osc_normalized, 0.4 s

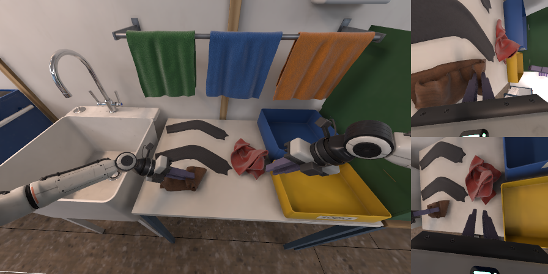R 415 -241 931, 29 30 -91, -24 -89 -38, 18. L 450 66 817, 12 -79 -60, 1 -60 80, 11. Base. Head 0 45. Camera 151 0 1361, 71 0 -71, 0 -100 0

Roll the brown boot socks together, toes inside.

[0.000, 0.000, 0.000, 0.000, 0.000, 0.000, 0.72, 0.001, 0.023, -0.007, 0.087, 0.009, -0.019, 0.62, 0.000, 0.000, 0.000, 0.000, 0.000]
